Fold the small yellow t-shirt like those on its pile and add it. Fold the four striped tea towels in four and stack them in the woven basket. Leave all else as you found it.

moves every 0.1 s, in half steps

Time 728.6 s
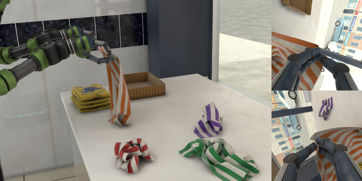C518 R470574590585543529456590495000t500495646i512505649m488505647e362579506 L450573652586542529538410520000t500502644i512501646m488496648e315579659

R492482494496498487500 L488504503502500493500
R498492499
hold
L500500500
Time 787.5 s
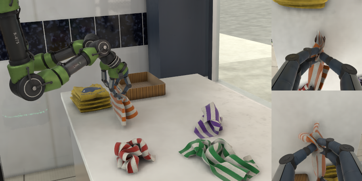C518 R477623611502600506404504471000t500492643i512509643m488507646e396589547 L465623646506600496594496532000t500513644i512498646m488500646e362589645

R498456499 L498458499501500498500
R498474499499500498500
L498490499502500499500
L498496501
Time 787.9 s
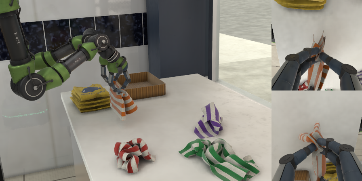C518 R477618611503600506404505471000t500492643i512509643m488507646e397589547 L465618646507600497594495532000t500513644i512498646m488500646e362589645

R498498501
hold
hold
hold
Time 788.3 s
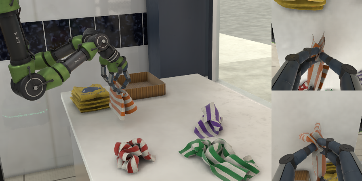C518 R477618611503600506404505471000t500492643i512509643m488507646e397589548 L465618646507600497594495533000t500513644i512498646m488500646e363589645

hold
R509472504502506493500 L509472504502500493500
R521446507507510488500 L521446507504498486500
R530424510510514483500 L530424510505498482500
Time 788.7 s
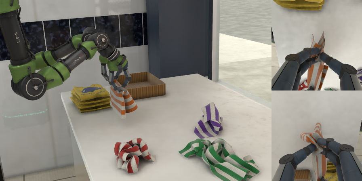C518 R478615611506600507404507473000t500492643i512509643m488507646e397589548 L466615646509600498594492533000t500513644i512498646m488500646e363589645

R534418511509516481500 L532418512507498479500
R537422512510516478500 L537420512508500477500
R542428515510516476500 L540430516509500474500
R546440516511514474500 L547442518509498473500
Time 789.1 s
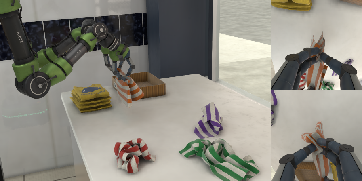C518 R484603614517598512403519482000t500492643i512509643m488507646e400588551 L473603648521598502592480533000t500513644i512498646m488500646e367589645

R551454519511512474500 L551454519509498473500
R553462518513512471500 L555462520510498470500
R553468518513510473500 L553468518511498472500
R539476512510508478500t500517491 L539476512509500479500
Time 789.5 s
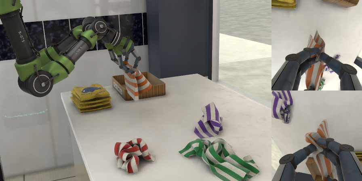C518 R493596617532593516406533490000t500493642i512508643m488507646e402588553 L481596651535593507588465532000t500513644i512498645m488500646e369589645

hold
hold
hold
L498498501
